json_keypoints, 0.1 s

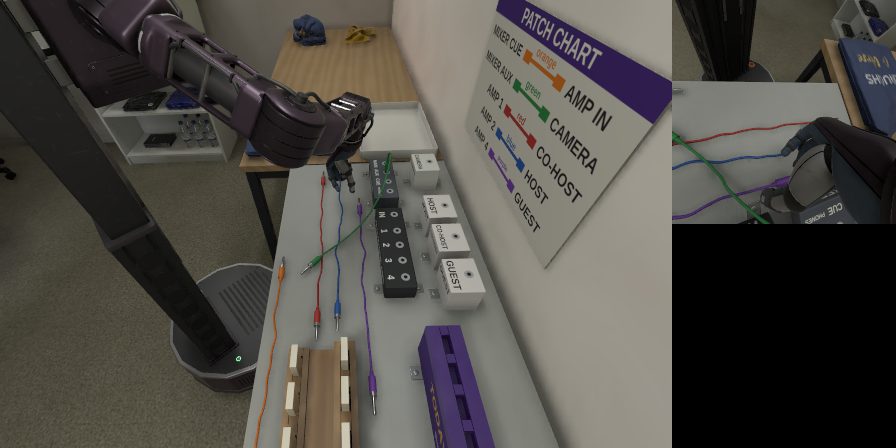R 349 -331 117, -6 -46 -89, -5 89 -46, 28, tips 13 11 104, 13 67 105, 5 36 62, -8 34 55, -18 32 50. Base. Camera -52 -793 630, 43 54 -72, 75 -66 -4
{"arm": {"points": [356.6, -275.5, 223.2, 350.5, -351.9, 127.8, 348.3, -309.3, 105.9], "thumb": [12.6, 11.3, 104.4], "index": [12.8, 67.2, 105.2], "middle": [5.3, 36.5, 62.3], "ring": [-8.1, 34.3, 55.0], "little": [-18.1, 32.4, 49.8]}, "base": [0.0, 0.0, 0.000]}

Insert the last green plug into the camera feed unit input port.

{"arm": {"points": [330.8, -306.2, 214.8, 313.3, -374.6, 114.8, 306.7, -330.5, 97.2], "thumb": [12.7, 11.6, 104.5], "middle": [5.3, 36.5, 62.0], "ring": [-8.5, 34.6, 54.2], "little": [-17.5, 32.2, 49.1]}}
